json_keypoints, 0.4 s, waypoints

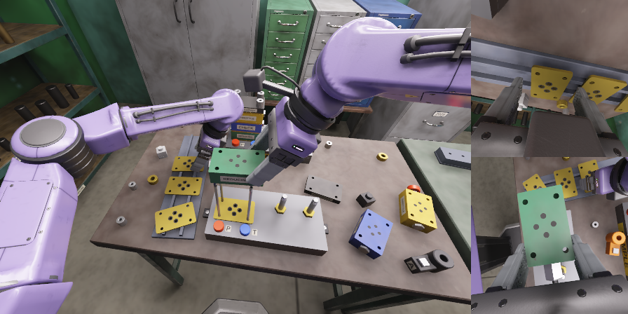R 370 -13 232, 1 46 -89, 100 -1 1, 62. L 531 158 56, -3 47 -88, -100 -7 0, 78. Base. Camera 129 7 516, 67 5 -74, 8 -100 0
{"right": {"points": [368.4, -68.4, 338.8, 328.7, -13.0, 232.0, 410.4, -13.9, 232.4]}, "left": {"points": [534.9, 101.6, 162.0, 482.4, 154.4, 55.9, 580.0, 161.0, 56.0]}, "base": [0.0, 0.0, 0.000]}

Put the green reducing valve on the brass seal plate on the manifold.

{"right": {"points": [360.8, -64.1, 333.8, 329.1, -5.6, 227.7, 400.2, -9.7, 228.1]}, "left": {"points": [534.9, 101.0, 162.0, 482.4, 153.9, 56.0, 580.1, 160.4, 56.1]}}
